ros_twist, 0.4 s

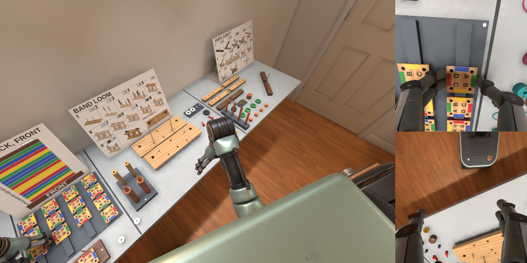R 393 -216 135, 0 0 -100, 0 100 0, 126, tips 0 -75 146, 12 74 147, -12 74 147. L 371 508 17, 0 0 -100, -38 93 0, 51, tips 0 34 145, 12 -33 147, -12 -34 147. Base. Camera 121 -27 787, 56 -23 -80, -38 -92 0

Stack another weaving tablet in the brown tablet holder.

right_twist: {linear: {x: 0.000, y: 0.000, z: 0.000}, angular: {x: 0.00, y: 0.00, z: 0.00}}
right_gripper: {position: 0.126}
right_thumb: {thumb_x: 0.000, thumb_y: 0.000, thumb_z: 0.000}
right_index: {index_x: 0.000, index_y: 0.000, index_z: 0.000}
right_middle: {middle_x: 0.000, middle_y: 0.000, middle_z: 0.000}
left_twist: {linear: {x: -0.027, y: -0.061, z: 0.106}, angular: {x: 0.00, y: 0.00, z: 0.00}}
left_gripper: {position: 0.036}
left_thumb: {thumb_x: 0.000, thumb_y: 0.000, thumb_z: 0.000}
left_index: {index_x: 0.000, index_y: 0.000, index_z: 0.000}
left_middle: {middle_x: 0.000, middle_y: 0.000, middle_z: 0.000}
cmd_vel: {linear: {x: 0.000, y: 0.000}, angular: {z: 0.000}}
